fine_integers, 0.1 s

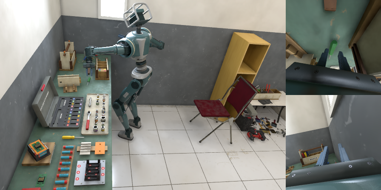R 397 -327 287, 94 29 20, 29 -96 0, 31. L 385 311 51, -29 42 -86, -90 -42 10, 32. Base. Camera -745 1898 1143, 26 -79 -56, -92 -39 11
39712,-32653,28742,-18281,-2759,-22493,3118,38476,31104,5077,-23840,15723,7267,3181,0,0,0

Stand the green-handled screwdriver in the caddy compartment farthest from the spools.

39721,-32650,28734,-18283,-2759,-22491,3118,38210,31348,3677,-23757,15810,7260,3181,2,6,1
